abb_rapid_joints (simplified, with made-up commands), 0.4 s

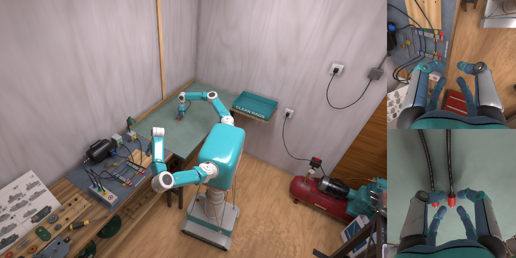R joints 85 71 -89 66 111 -78 -132, 546 -460 900, 0 10 -99, -78 62 7, 34, tips 0 -24 123, 24 0 123, 0 24 123, -23 0 123. L joints 107 82 -63 113 -69 102 -76, 402 294 1152, 24 1 -97, -68 -71 -18, 33, tips 0 23 124, 24 0 123, 0 -24 123, -24 0 124. Torso joints 384. Base. Camera -178 1113 2226, 27 -71 -65, -92 -38 4
T_ROB_R: MoveAbsJ [84.8,70.9,-89.4,65.9,111.1,-78.4,-132.3], v10, fine, tool0;
T_ROB_R: g_MoveTo 34.3;
T_ROB_R: Set_thumb [0.0,-23.7,123.0];
T_ROB_R: Set_index [23.6,0.0,122.7];
T_ROB_R: Set_middle [0.0,24.0,123.2];
T_ROB_R: Set_ring [-23.3,0.0,122.7];
T_ROB_L: MoveAbsJ [107.2,82.3,-63.3,113.2,-68.8,101.6,-76.2], v10, fine, tool0;
T_ROB_L: g_MoveTo 33.3;
T_ROB_L: Set_thumb [0.0,23.2,123.6];
T_ROB_L: Set_index [23.6,0.0,123.4];
T_ROB_L: Set_middle [0.0,-23.5,123.0];
T_ROB_L: Set_ring [-23.9,0.0,123.5];
Set_torso [383.6];
Set_base [0.0,0.0,0.0];

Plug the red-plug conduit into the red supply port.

T_ROB_R: MoveAbsJ [81.7,70.0,-89.0,64.3,110.5,-76.0,-133.9], v80, fine, tool0;
T_ROB_R: g_MoveTo 34.0;
T_ROB_R: Set_index [23.7,0.0,122.6];
T_ROB_R: Set_middle [0.0,24.5,123.1];
T_ROB_R: Set_ring [-22.9,0.0,122.7];
T_ROB_L: g_MoveTo 33.7;
T_ROB_L: Set_thumb [0.0,23.3,123.5];
T_ROB_L: Set_index [23.7,0.0,123.3];
T_ROB_L: Set_middle [0.0,-24.2,123.1];
T_ROB_L: Set_ring [-24.0,0.0,123.5];
